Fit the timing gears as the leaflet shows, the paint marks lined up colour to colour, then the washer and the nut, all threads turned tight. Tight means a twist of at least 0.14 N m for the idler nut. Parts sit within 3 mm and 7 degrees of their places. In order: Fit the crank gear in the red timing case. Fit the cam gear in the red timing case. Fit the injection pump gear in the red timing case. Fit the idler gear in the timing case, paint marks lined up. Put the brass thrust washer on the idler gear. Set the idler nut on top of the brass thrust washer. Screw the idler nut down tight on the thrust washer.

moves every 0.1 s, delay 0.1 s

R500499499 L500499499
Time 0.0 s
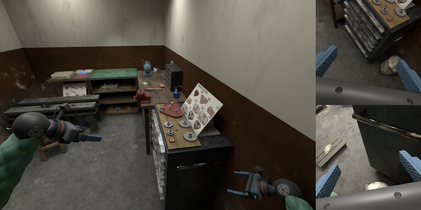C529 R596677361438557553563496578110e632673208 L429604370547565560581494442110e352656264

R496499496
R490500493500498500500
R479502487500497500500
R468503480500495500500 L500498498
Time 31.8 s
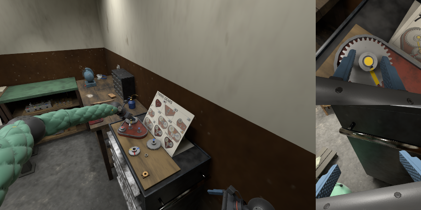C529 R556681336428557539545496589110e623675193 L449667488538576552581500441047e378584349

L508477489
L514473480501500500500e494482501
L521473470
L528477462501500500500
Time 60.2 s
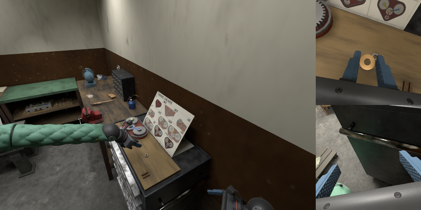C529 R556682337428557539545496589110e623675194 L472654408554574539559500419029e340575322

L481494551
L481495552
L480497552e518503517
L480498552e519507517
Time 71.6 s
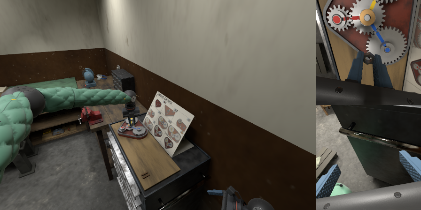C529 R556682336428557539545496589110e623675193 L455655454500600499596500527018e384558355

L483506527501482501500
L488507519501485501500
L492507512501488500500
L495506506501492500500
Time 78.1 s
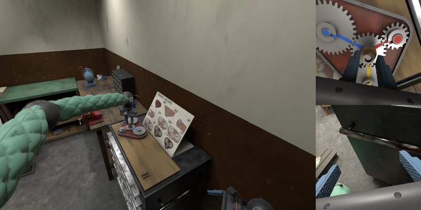C529 R556682336428557539545496589110e623675193 L448663466500600499402500521029e392573357

L499498498500475500500e512502505
L500498498500461500500
L499498498500450500500
L499499498500445500500
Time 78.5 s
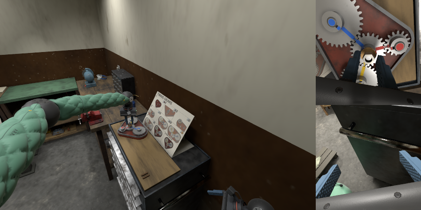C529 R556682336428557539545496589110e623675193 L448663466500600500402500478029e392571357

L499499499500444500500
L500498499500443500500
L500498499500445500500e512502504
L500498498501444500500
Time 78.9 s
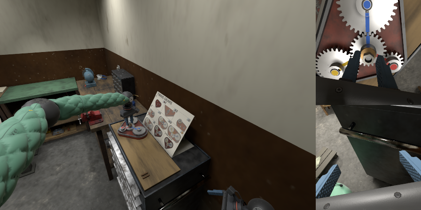C529 R556682336428557539545496589110e623675193 L448663466500600499439499421029e392571357

L500498498501444500500
L499498498500443500500
L499498499500443500500
L499498499500444500500e513501505
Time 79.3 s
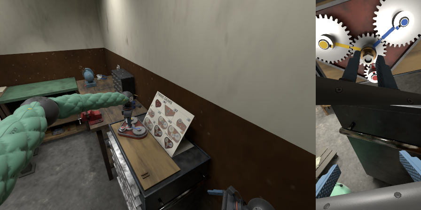C529 R556681336428557539545496589110e623675193 L448663466500600500523500403029e392569357

L500498499500444500500
L500498499500444500500
L500499498500443500500
L499498498500444500500
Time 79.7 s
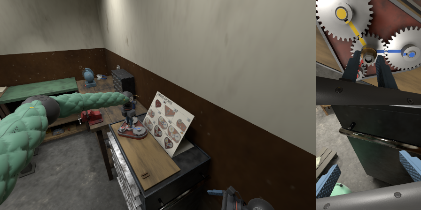C529 R556682336428557539545496589110e623675193 L448663466500600500580500440029e393568358

L499498498500443500500
L500498499500443500500
L500498499500444501500e514502505
L500499499500444501500
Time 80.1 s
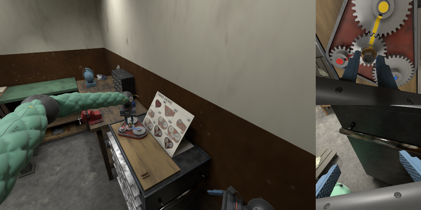C529 R556682336428557539545496589110e623675193 L448663466501600500599500516029e393567358

L500498499500444500500
L500498498500444500500
L499498498500444500500e512499504
L499499498500445501500
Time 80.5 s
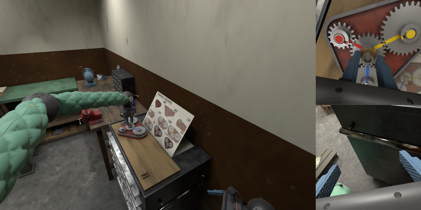C529 R556682336428557539545496589110e622675193 L448663466500600500557500582029e393565358

L499498499500445500500
L500498499500455500500
L499498499500466500471
L500498498500482500500
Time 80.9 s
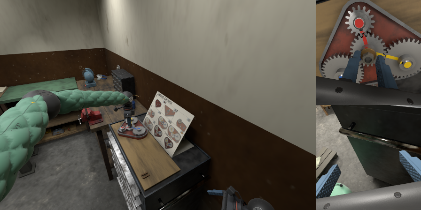C529 R556682336428557539545496589110e623675193 L448663466500600500487500599029e394563359

L499498498500495500500
L499498499500502500500
L499498499500506500500
L499498499500514500500
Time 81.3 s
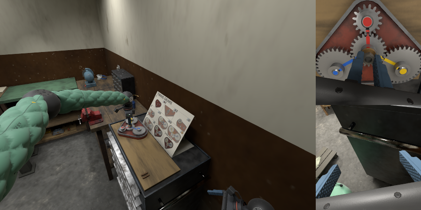C529 R556682336428557539545496589110e623675193 L448663466500600500473500596018e395562359

L499498499500525500500
L499498499500539500500
L499498499500550500500
L499498499501555500500
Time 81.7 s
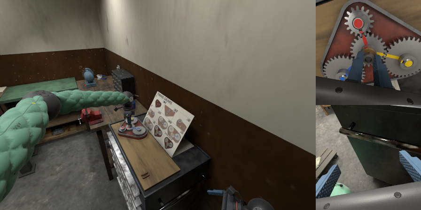C529 R556682336428557539545496589110e622675193 L448663466500600499506501600018e394564359

L499498499501557500500
L499498499500557500500
L499498499500555500500e510507502
L499498499500556500500
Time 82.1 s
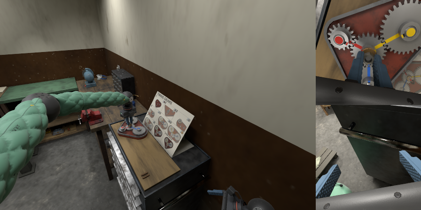C529 R556682336428557539545496589110e623675193 L448663466500600500575500566018e393566358

L500498499500557500500
L500498499500556500500
L500498499500556499500
L499498499500555499500
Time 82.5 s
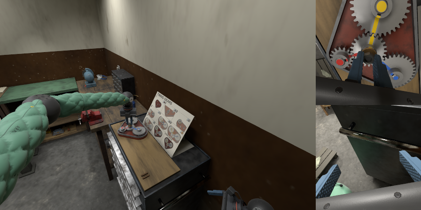C529 R556682336428557539545496589110e622675193 L448663466499600499600501492018e393567358

L499498499500556499500
L499498499500557500500
L500498499500556500500
L500498499500556499500e510506503
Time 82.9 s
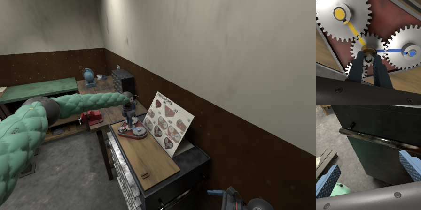C529 R556682336428557539545496589110e622675193 L448664466500600500564500423018e393569358

L500498499500555499500
L500498499500556500500
L500498499500557500500
L500498499500556499500
